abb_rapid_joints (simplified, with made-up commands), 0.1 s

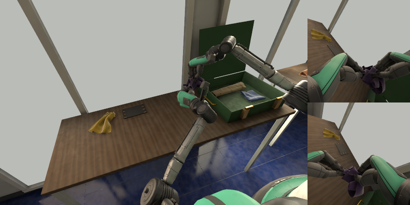R joints 78 23 -49 76 61 -76 6, 627 -59 306, 8 5 -100, 82 56 10, 0, tips 17 39 125, 18 54 126, 2 48 126, -12 47 122, -28 49 110. L joints 40 14 -49 107 158 70 -40, 593 -20 274, 76 -61 -22, -61 -79 7, 0, tips 13 -41 125, 22 -47 125, 3 -49 126, -12 -47 121, -28 -49 109. Torso joints 325. Base. Camera 56 294 700, 75 -18 -63, -29 -95 -8
T_ROB_R: MoveAbsJ [77.8,23.3,-49.4,76.4,60.7,-76.3,6.4], v10, fine, tool0;
T_ROB_R: g_MoveTo 0.0;
T_ROB_R: Set_thumb [16.9,39.0,124.5];
T_ROB_R: Set_index [18.0,54.2,126.4];
T_ROB_R: Set_middle [1.8,48.3,126.3];
T_ROB_R: Set_ring [-12.3,46.7,121.6];
T_ROB_R: Set_little [-27.9,49.1,109.6];
T_ROB_L: MoveAbsJ [39.8,14.1,-49.1,107.2,157.7,70.4,-40.2], v10, fine, tool0;
T_ROB_L: g_MoveTo 0.0;
T_ROB_L: Set_thumb [12.8,-40.7,124.9];
T_ROB_L: Set_index [22.5,-47.1,124.6];
T_ROB_L: Set_middle [3.1,-49.2,125.7];
T_ROB_L: Set_ring [-12.4,-47.2,121.2];
T_ROB_L: Set_little [-27.7,-48.7,109.4];
Set_torso [324.9];
Set_base [0.0,0.0,0.0];

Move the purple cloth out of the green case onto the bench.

T_ROB_R: Set_thumb [17.9,63.0,114.0];
T_ROB_R: Set_index [19.8,38.3,119.8];
T_ROB_R: Set_middle [4.3,42.4,122.5];
T_ROB_R: Set_ring [-12.8,50.2,122.1];
T_ROB_R: Set_little [-28.9,52.1,110.1];
T_ROB_L: MoveAbsJ [39.8,14.1,-49.1,107.2,157.7,70.5,-40.2], v10, fine, tool0;
T_ROB_L: Set_thumb [18.7,-72.4,109.8];
T_ROB_L: Set_index [18.5,-32.0,117.5];
T_ROB_L: Set_middle [4.6,-40.6,121.3];
T_ROB_L: Set_little [-27.8,-49.0,109.4];
Set_base [-0.1,0.2,0.0];
